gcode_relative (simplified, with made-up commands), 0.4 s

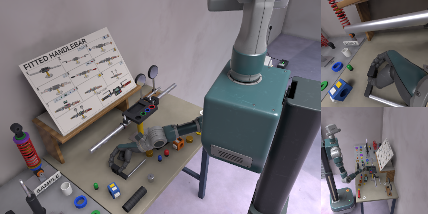R 501 31 28, 14 75 -64, 98 -18 0, 32, tips 15 22 124, 23 69 126, 7 69 125, -10 40 65, -21 39 59. Base. Camera -35 569 924, 39 -68 -62, -88 -47 -3

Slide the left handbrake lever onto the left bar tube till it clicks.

G91 G1 X-2.1 Y0.7 Z1.1 A0.0 B0.0 C0.0 S16.3
M100 (thumb) 1.0 8.5 -2.3
M100 (index) -0.3 -5.4 -1.7
M100 (middle) 0.4 -4.9 -1.6
M100 (ring) 0.0 0.0 -2.6
M100 (little) 0.2 -0.3 -3.0
